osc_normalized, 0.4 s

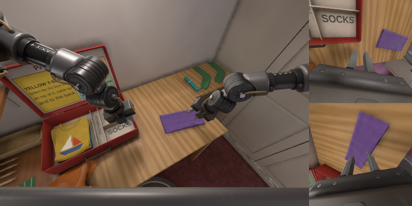R 487 -210 126, 32 23 -92, -55 -74 -38, 37. L 405 115 196, 12 -23 -97, 27 -93 25, 19. Base. Head 0 52. Camera 125 0 686, 62 0 -79, 0 -100 0

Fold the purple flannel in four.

[0.011, 0.259, -0.044, -0.185, 0.085, 0.340, 0.33, 0.000, 0.000, 0.000, 0.000, 0.000, 0.000, 0.66, 0.000, 0.000, 0.000, 0.000, 0.000]
